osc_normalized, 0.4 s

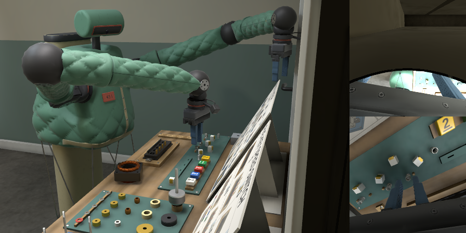R 679 -163 42, 0 0 -100, -3 -100 0, 22. L 881 125 247, 0 0 -100, 0 -100 0, 110. Camera 1260 -1222 491, -51 81 -29, 85 53 -1

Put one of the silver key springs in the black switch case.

[-0.004, -0.008, 0.002, 0.000, 0.000, 0.000, 0.60, 0.000, 0.000, 0.000, 0.000, 0.000, 0.000, -1.00]
